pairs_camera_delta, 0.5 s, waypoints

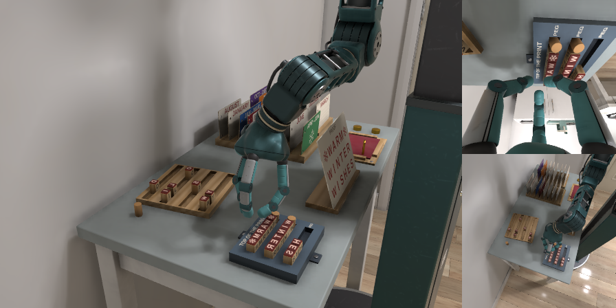R 39 99 733, -16 99 4, 58 12 -81, 21, tips 0 -20 152, 16 9 151, -16 9 151. Base. Camera 472, -1 -90 -43

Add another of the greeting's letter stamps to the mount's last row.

position x=-110 y=-55 z=+136 rotation rx=+1.3 ry=-3.6 rz=-1.6 grip=+4 thumb thumb_x=+0 thumb_y=-1 thumb_z=+1 index index_x=+2 index_y=+1 index_z=+1 middle middle_x=-2 middle_y=+1 middle_z=+1 | base forward=+0 left=+0 turn_left=+0.0
